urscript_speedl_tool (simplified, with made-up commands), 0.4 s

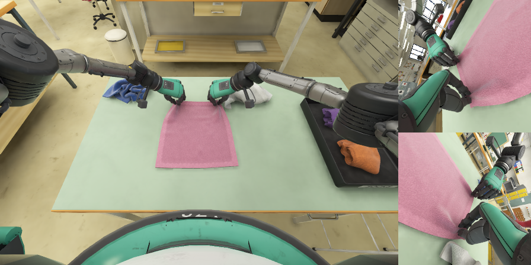R 74 543 506, -5 96 29, -100 -5 -2, 0, tips 16 35 125, 22 49 125, 5 50 126, -13 46 122, -28 49 109. L -94 541 508, 5 95 30, -100 5 1, 0, tips 16 -35 125, 21 -50 126, 8 -48 125, -13 -47 121, -28 -49 109. Base. Head 0 54. Camera 1371, 0 84 54, 100 0 0

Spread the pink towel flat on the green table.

right: speedl(in_tool([0.002, -0.002, -0.002, 0.00, 0.02, 0.00]), a=5)
right: rq_move(255)
right: set_thumb([-0.001, -0.001, 0.004])
right: set_index([0.001, 0.002, 0.002])
right: set_middle([0.000, 0.000, 0.000])
right: set_ring([0.000, 0.000, 0.000])
right: set_little([0.000, 0.000, 0.000])
left: speedl(in_tool([-0.001, 0.005, 0.001, -0.01, 0.01, -0.02]), a=5)
left: rq_move(255)
left: set_thumb([0.000, 0.000, 0.000])
left: set_index([0.000, -0.003, 0.003])
left: set_middle([0.000, 0.000, 0.000])
left: set_ring([0.000, 0.000, 0.000])
left: set_little([0.000, 0.000, 0.000])
set_base([0.000, 0.000, 0.000])
set_head([0.00, 0.00])
